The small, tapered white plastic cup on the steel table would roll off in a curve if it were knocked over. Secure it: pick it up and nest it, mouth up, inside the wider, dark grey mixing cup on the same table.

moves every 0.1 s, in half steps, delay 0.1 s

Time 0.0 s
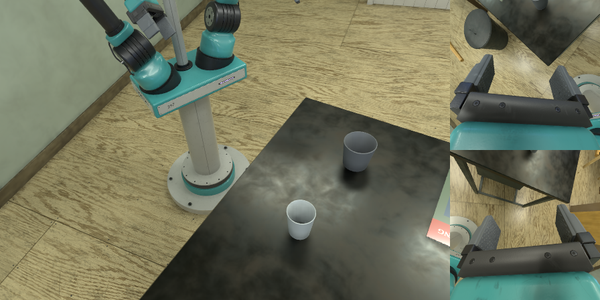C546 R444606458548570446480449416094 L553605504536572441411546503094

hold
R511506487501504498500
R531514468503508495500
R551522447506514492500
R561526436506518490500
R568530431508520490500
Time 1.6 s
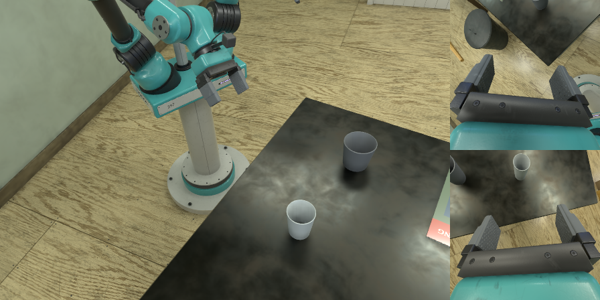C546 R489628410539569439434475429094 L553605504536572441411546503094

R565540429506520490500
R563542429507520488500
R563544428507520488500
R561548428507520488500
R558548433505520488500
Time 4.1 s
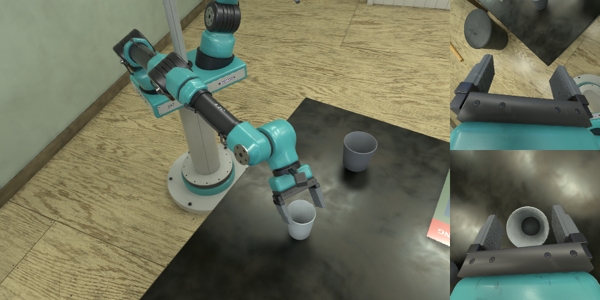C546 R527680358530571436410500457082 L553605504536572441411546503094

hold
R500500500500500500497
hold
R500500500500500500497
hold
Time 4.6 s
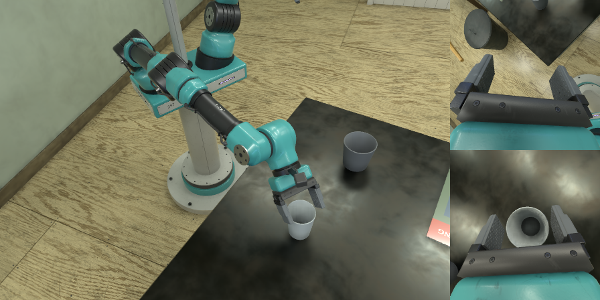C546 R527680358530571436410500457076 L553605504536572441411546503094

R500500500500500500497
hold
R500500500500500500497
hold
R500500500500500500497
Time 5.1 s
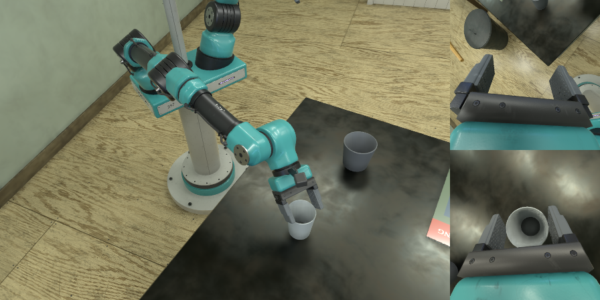C546 R527680358530571436410500457070 L553605504536572441411546503094

hold
R500500500500500500497
hold
hold
R500486502
R503468503
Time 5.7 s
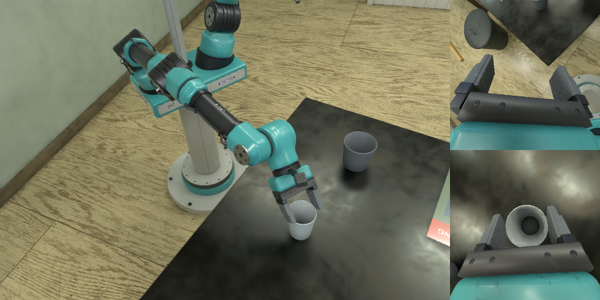C546 R527680358530571436410500457067 L553605504536572441411546503094

R505446511500498500500
R507434523500494500500
R512426540500492500500
R520428557500492500500
R527436570500492500500
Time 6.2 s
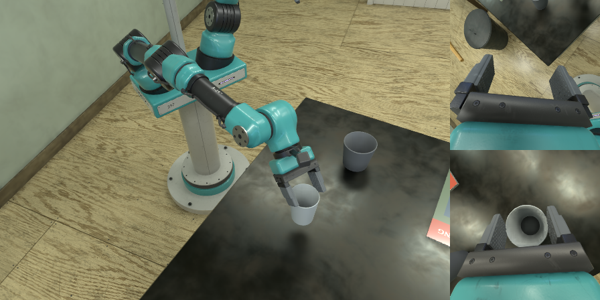C546 R529665363533570437411500454067 L553605504536572441411546503094

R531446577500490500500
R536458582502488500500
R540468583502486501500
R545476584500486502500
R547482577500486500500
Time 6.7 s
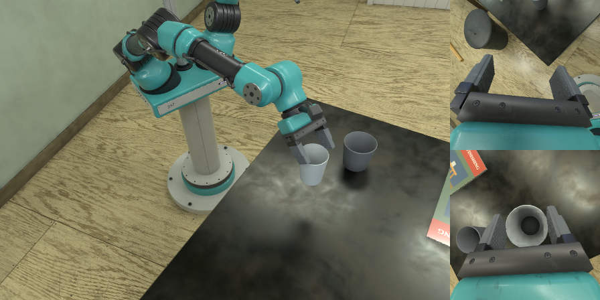C546 R538652384539571441416500445067 L553605504536572441411546503094

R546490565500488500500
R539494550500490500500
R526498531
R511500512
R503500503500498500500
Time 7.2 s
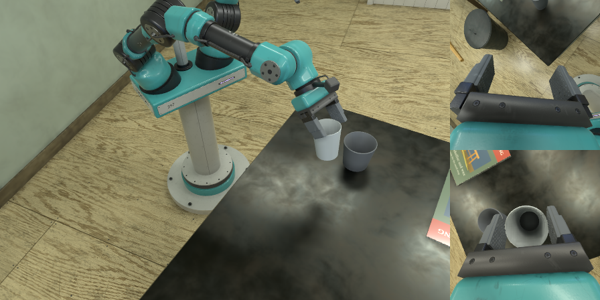C546 R548649400544571445422500438067 L553605504536572441411546503094

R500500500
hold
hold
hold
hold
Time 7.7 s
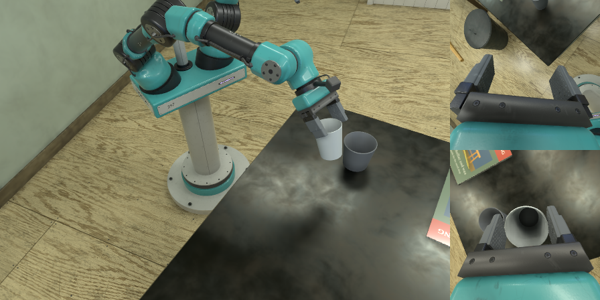C546 R549649400545571445422500437067 L553605504536572441411546503094

hold
R522500513502498501500
R545500526505494503500
R558502536505492503500
R558502536505494503500
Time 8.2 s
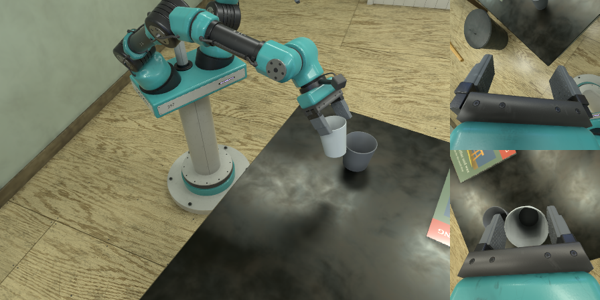C546 R554649403545572447424500435067 L554605504536572441411546503094

R561502539503494505500
R558504536503492505500
R557508534505492503500
R557516534505492503500
R547534526505494505500
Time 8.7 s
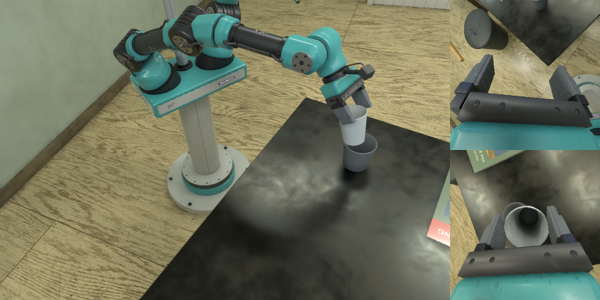C546 R569650412545576453428500430067 L553605504536572441411546503094

R537550518506494507500
R522562507506494507500
R510564498505498505500
R505562495505500503500
R505556497503500503500
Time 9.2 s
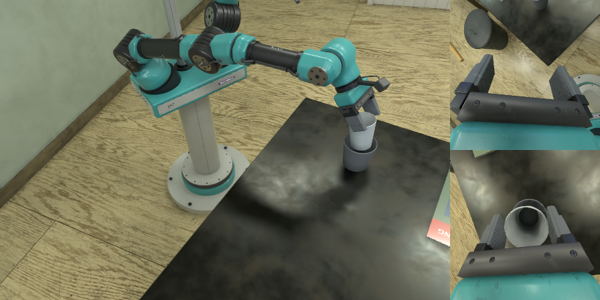C546 R578663416543581459431500427067 L553605504536572441411546503094

R501548498503500503500
R501544498503500503500
R501532498503500503500
R501526498
R500512498
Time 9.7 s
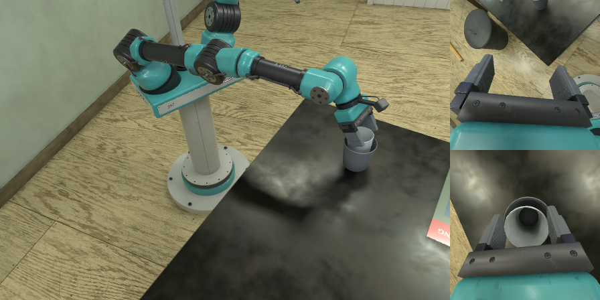C546 R579676415540583462432500427067 L554605504536572441411546503094

hold
hold
hold
R500500500500500500527
hold
hold
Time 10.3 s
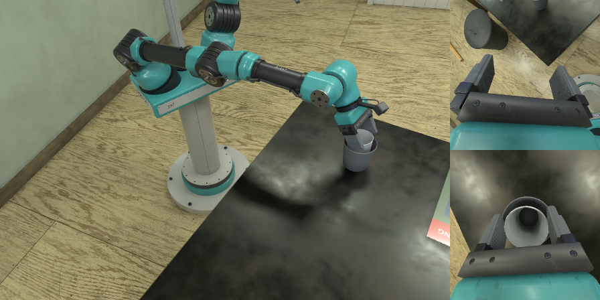C546 R579678415540583462432500427067 L553605504536572441411546503094

hold
hold
hold
R499496502
R497486505
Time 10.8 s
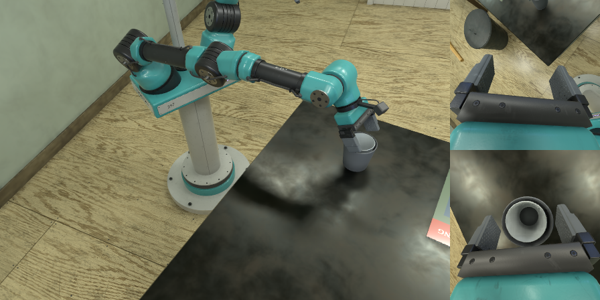C546 R578678415540583462432500427094 L553605504536572441411546503094

R490470511497502497500
R481454517495502495500
R473436525494504493500
R469430532492504494500
R467426535492504492500
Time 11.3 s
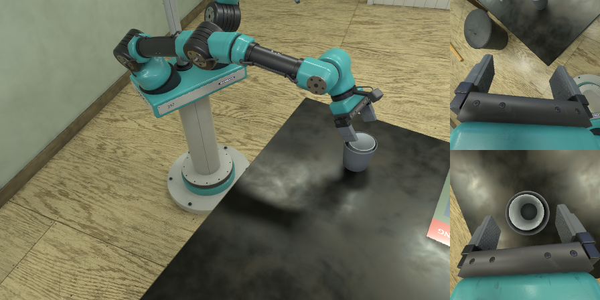C546 R575668419542581459430500428094 L554605504536572441411546503094

R469430532494504491500
R472442527494504493500
R477452524495502497500
R485470516498502499500
R493486506
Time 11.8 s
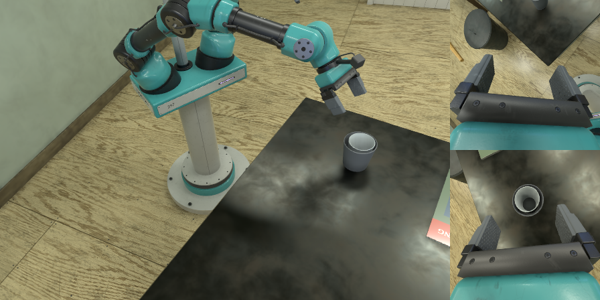C546 R567651427546575452428500431094 L553605504536572441411546503094

hold
hold
hold
hold
hold
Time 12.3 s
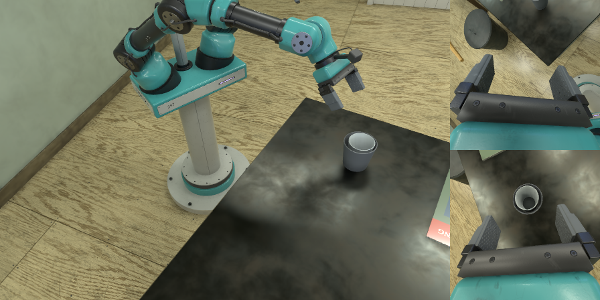C546 R566649428546574452428500431094 L553605504536572441411546503094

hold
hold
hold
hold
hold
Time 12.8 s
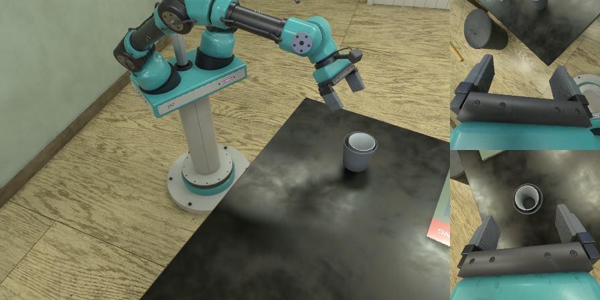C546 R566649428546574452428500431094 L553605504536572441411546503094

done
